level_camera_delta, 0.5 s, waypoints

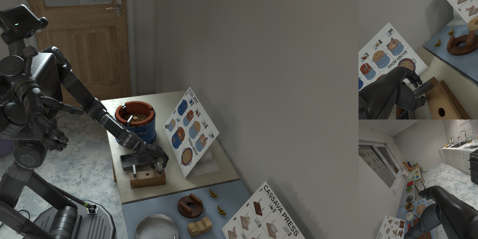R -249 518 643, 89 46 -8, -10 2 -100, 96, tips 15 -12 123, 21 106 124, 4 106 125, -13 107 122, -28 104 102. L -44 1131 1117, 17 98 4, -96 17 -20, 30, tips 15 -24 124, 24 -69 125, 6 -70 125, -10 -40 66, -21 -39 59. Base. Camera 1194, 3 60 80, 100 -5 0

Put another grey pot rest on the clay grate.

R500500500t500500500 L500499499500500500501t500500500r500500500l500500499 B500500500
